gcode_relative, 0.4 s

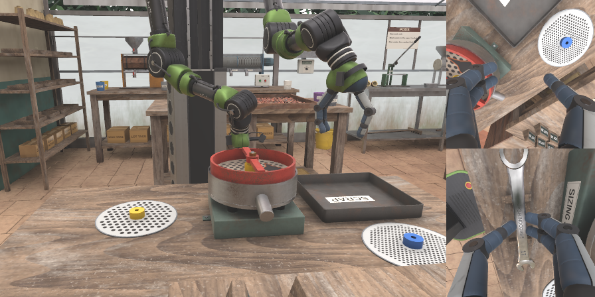R 384 -14 831, 18 2 -98, 95 -26 17, 11, tips 0 -14 145, 12 14 146, -12 14 146. L 705 86 1035, 0 0 -100, 91 42 0, 70, tips 0 44 146, 12 -43 146, -12 -43 146. Base. Camera 1297 -471 1189, -89 38 -26, 39 92 0

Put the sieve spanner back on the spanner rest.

T1 G91 G1 X0.3 Y1.1 Z-14.4 A-2.9 B4.4 C-0.7 S0.0
T2 G91 G1 X0.3 Y0.4 Z-0.2 A0.0 B0.0 C0.0 S70.0
